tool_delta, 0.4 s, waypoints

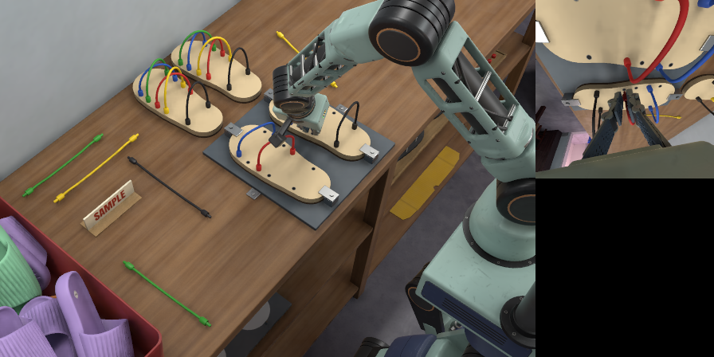R 100 1120 975, 19 88 44, -93 2 38, 10. Base. Camera 1191, 0 80 60, 100 0 0

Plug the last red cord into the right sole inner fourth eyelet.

R504500508500500500490 B500500500
